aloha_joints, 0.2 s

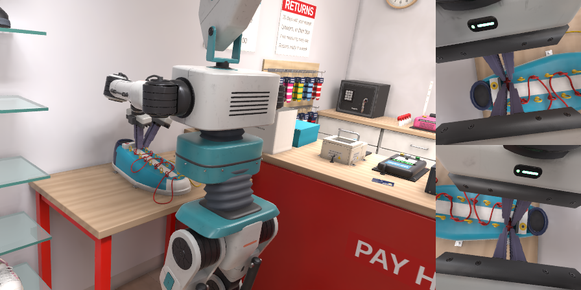R joints 86 21 -102 56 115 -59 -71, 621 -74 884, 10 42 -90, 98 10 15, 7. L joints 87 -3 -102 45 95 -67 -37, 617 -38 887, 18 -15 -97, -98 -10 -16, 7. Torso joints 383. Base. Camera -769 788 1357, 70 -67 -26, -67 -74 10
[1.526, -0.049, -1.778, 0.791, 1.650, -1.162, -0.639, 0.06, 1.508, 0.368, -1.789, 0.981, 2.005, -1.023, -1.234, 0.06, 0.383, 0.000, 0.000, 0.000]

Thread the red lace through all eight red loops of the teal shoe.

[1.526, -0.047, -1.779, 0.796, 1.650, -1.162, -0.637, 0.16, 1.508, 0.367, -1.789, 0.980, 2.004, -1.023, -1.232, 0.00, 0.383, 0.000, 0.000, 0.000]
